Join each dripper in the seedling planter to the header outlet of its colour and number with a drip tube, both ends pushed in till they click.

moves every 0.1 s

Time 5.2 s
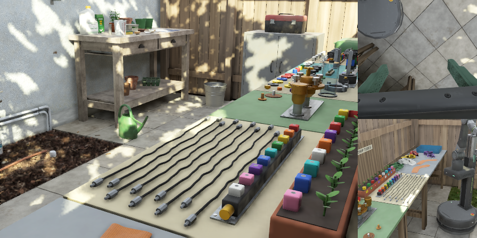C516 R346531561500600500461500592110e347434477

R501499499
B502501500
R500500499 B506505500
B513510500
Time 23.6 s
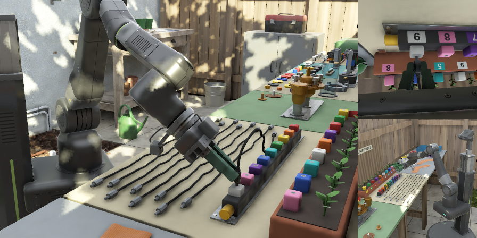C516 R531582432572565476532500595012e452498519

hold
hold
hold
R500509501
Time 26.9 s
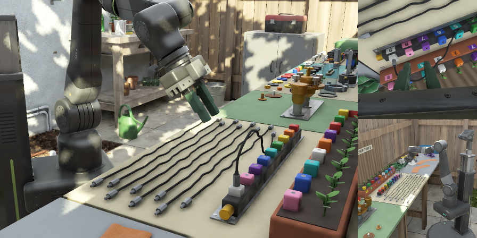C516 R521560462552584485561476575024e440485544

R526502557519515510500
R531507558520515509500
R532508558520515509500
R533508558519514509500
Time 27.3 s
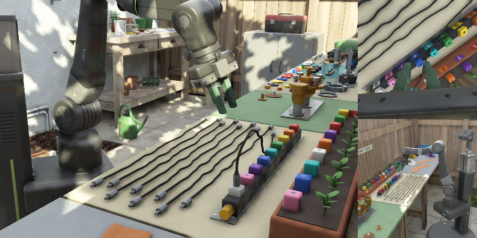C516 R534563486537593500579468552024e446486548

R533507558519514509500
R532507559519515509500
R532507558519515509500
R532508558520515509500
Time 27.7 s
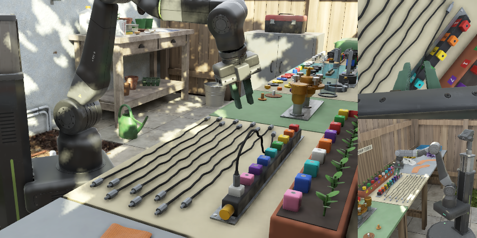C516 R546565508528595516591469528024e455488550

R532508557520515509500
R532509556519515509500
R532510554519515508500
R531517546520515508500
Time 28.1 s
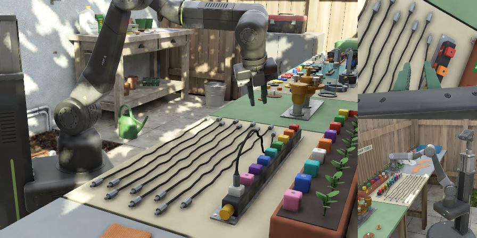C516 R562570534520590539598480496024e467493552

R531524536520515508500
R530532525519514508500
R526536517517512507500
R520535510513510505500
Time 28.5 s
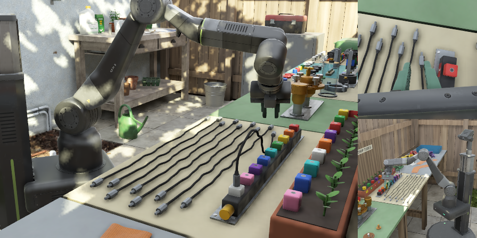C516 R574584544519580557596496474024e481502549

R515530507509508503500
R508520506505504501500
R503512504
R500504502500500500500
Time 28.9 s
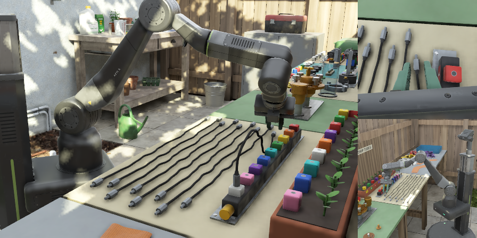C516 R577592546520577561595500469024e487508547

hold
hold
R499499500
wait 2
R498499499
hold
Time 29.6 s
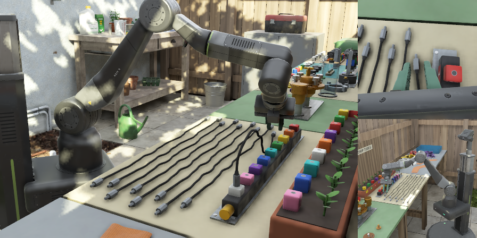C516 R577592546520577561595500469024e488508546

hold
hold
R500502502500501500500
R500506504
R500510505
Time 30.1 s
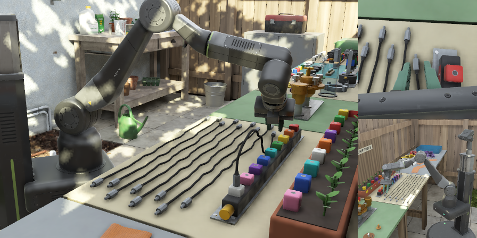C516 R577594546520577561595500468024e488508547

R500511505
R500509505
R499507504
R499504502500501500500
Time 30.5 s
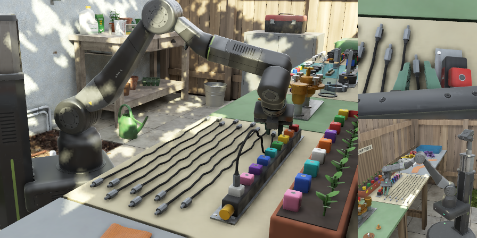C516 R577598548520577561595500468024e489509547

hold
hold
hold
R499499501500500499476
hold
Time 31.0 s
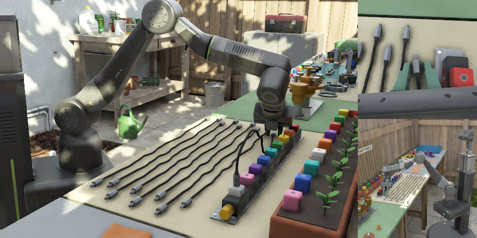C516 R578599548521577561594500467024e489509547

hold
hold
hold
hold
R498496499
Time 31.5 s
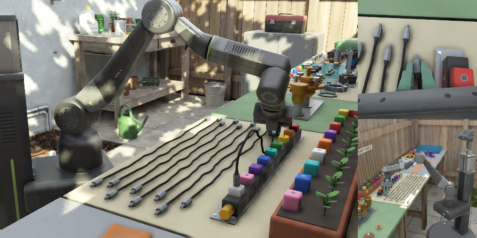C516 R578599549521577561595500467013e489509547

R498491499
R495482497497498500500
R490472494493497499500
R483462491489495498500
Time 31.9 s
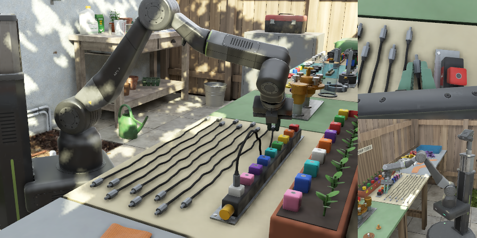C516 R576592547520579558595498470013e486506548

R477454488485492497500
R474452482481490497500
R471454476479489496500
R470459468478489496500
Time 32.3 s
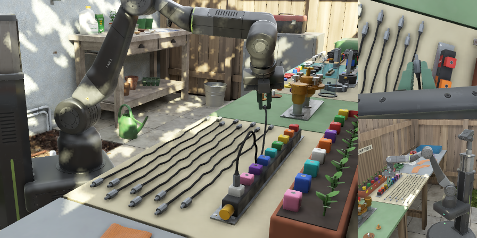C516 R565573539518590538598487484013e472495553

R470465460478489496500
R472470454478489496500
R474473451477489496500
R478476448477489496500
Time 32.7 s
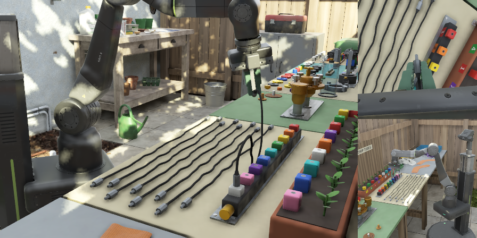C516 R554559521521597511598479506013e459489555

R487479446477488496500
R498483444477489496500
R508488442477489496500
R516491441477489496500
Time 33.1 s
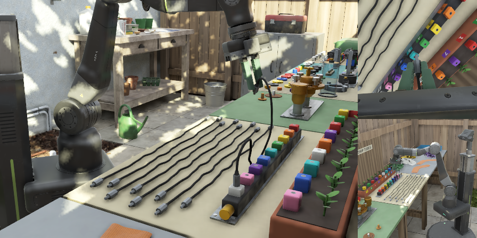C516 R552552497527595483593479529013e457489553

R520493440477489496500
R523496442477489495500
R525501445477488495500
R527508449477489495500
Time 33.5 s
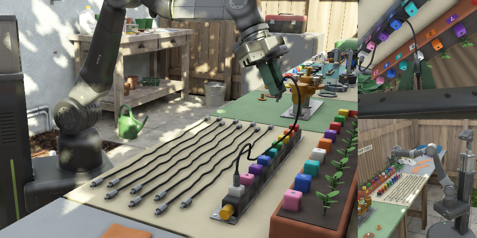C516 R560550475535586462587485548013e463492547

R530516454478489495500
R530523462481490496500
R527528470485492496500
R522528479489495497500
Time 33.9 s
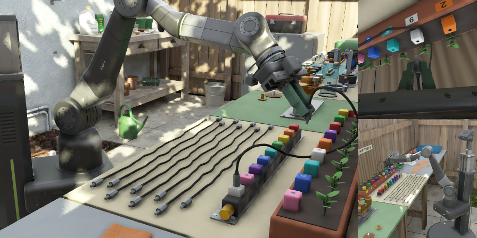C516 R574558456548568445577498564013e473499541

R515524486494497498500
R509519493497498499500
R503513497
R501506500
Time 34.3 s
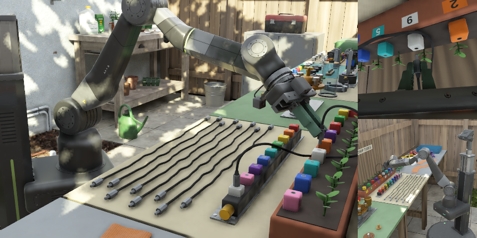C516 R579567452551564442575501566013e477503537

hold
hold
hold
R499502501
R499504501
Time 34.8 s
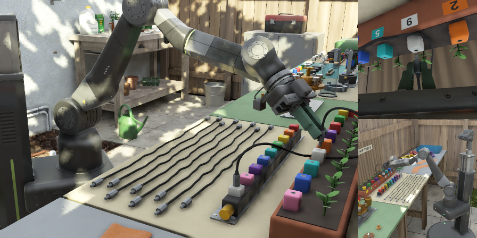C516 R579568452551564442575500566013e478503537

R499506500
R498507500
R498509501
R499509501
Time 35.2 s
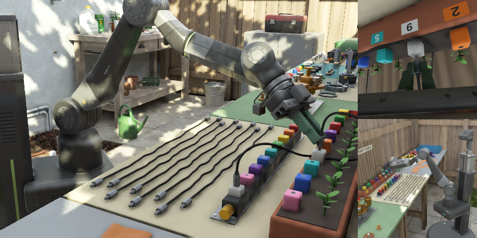C516 R579571452551564442575500566013e478504537

R499513501
R499517500
R499522500
R499524500
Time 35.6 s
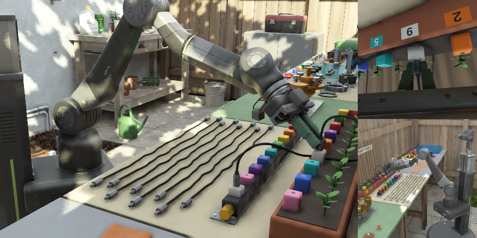C516 R579573452552562441575500566013e479504536

R499525500
hold
R499520500
R499513500
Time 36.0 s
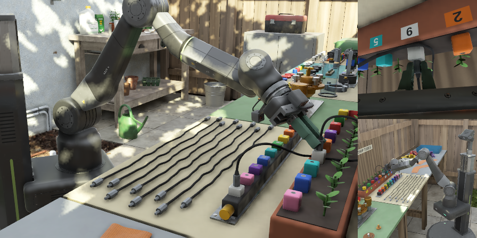C516 R579573452553560440575500566013e479504536

R499506500504501504500
R499499501
R499498501
hold
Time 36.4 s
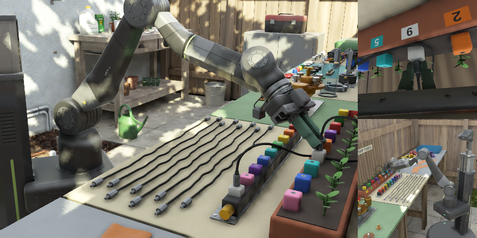C516 R579573452551564442575500566013e479504536

hold
hold
hold
R498497502
hold
hold
R499498501
hold
hold
hold
R499499501
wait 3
R499499501500500500511
R499498502
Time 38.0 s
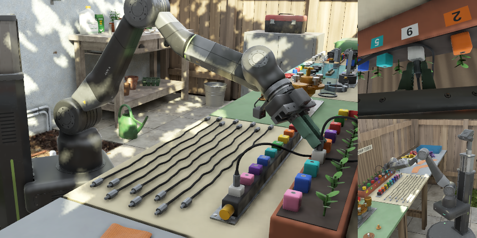C516 R579573452550564442575500566013e479504536

hold
R498498502
hold
hold
hold
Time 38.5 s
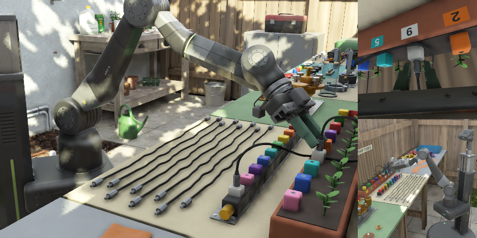C516 R579572452550564442575500566024e479504537

hold
R499499501
R497496503
R494492506
R489484511502501500500
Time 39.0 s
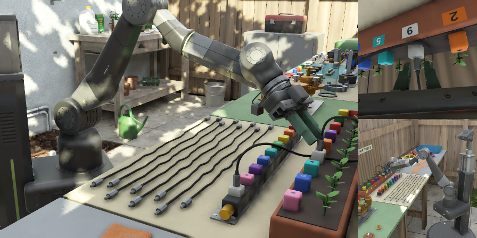C516 R577570454550564442575500566024e478503538

R485478516504502500500
R480468523509504501500
R476463529514507501500
R474463537518510502500
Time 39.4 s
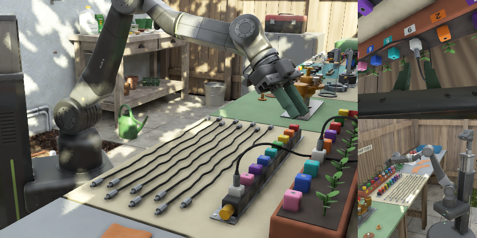C516 R569557464546573449580491559024e469496544

R474469543521511503500
R476479550524512503500
R478489557524512503500
R480499562524513503500
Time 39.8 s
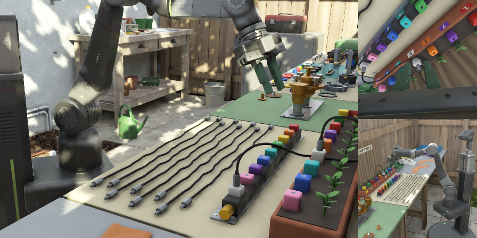C516 R559550486535588469589478539024e460490551

R482505565524513503500
R485508565525512503500
R490510565525512503500
R499513563524513503500
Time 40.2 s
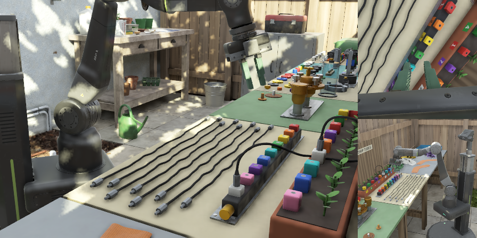C516 R554554513528596496595472513024e455488556

R509516561524513503500
R519519560525512503500
R525521558525512503500
R529523556524513502500
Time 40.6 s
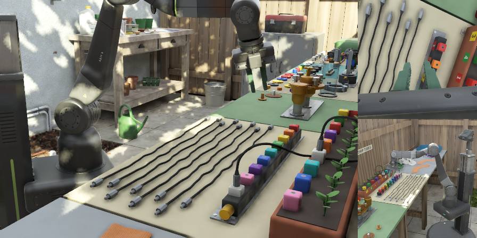C516 R562562537526594524596477487024e461490558

R529525555524513502500
R527528550524512502500
R524533543524512502500
R519539534523512502500
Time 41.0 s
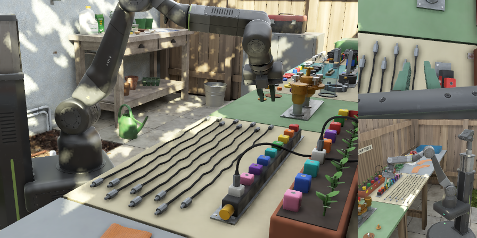C516 R573575557529582549592489464024e471494558

R515542526521511502500
R511539519516509501500
R508532513511506501500
R504521508506503500500
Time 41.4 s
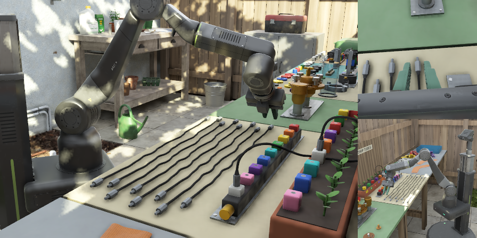C516 R577588564533572561588499453024e480500555

R502512505
R500505503
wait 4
R499499500
R499500499
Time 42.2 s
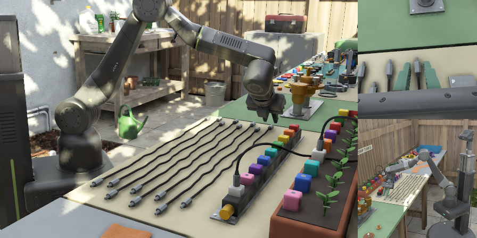C516 R578592565534571562588500452024e482502555

hold
hold
hold
R499502501
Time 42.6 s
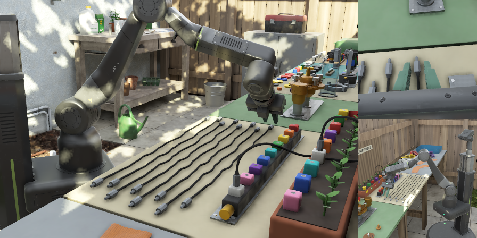C516 R578592565534571562588499452024e482502555

R500506502
R501509504
R501510505
R501510504
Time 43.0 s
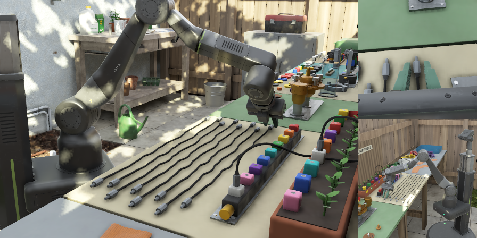C516 R579597566534571562588500452024e484503555

R500508503
hold
R500500501
hold
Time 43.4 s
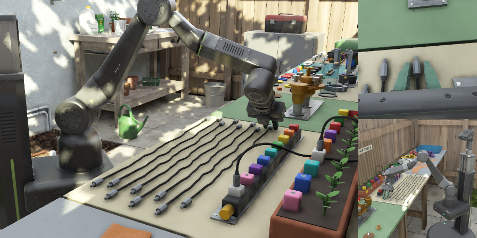C516 R579598567534571562588500452024e485504555

hold
R499499500500500500476
hold
hold
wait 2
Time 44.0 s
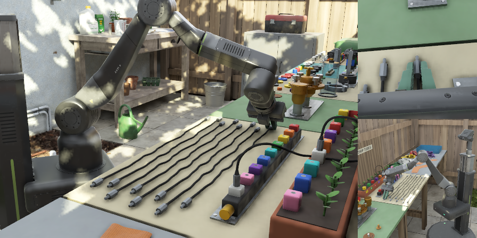C516 R580598567534571562588500452012e485504555

hold
R498498500
R498494500
R497488498498499500500
R496481496494497499500
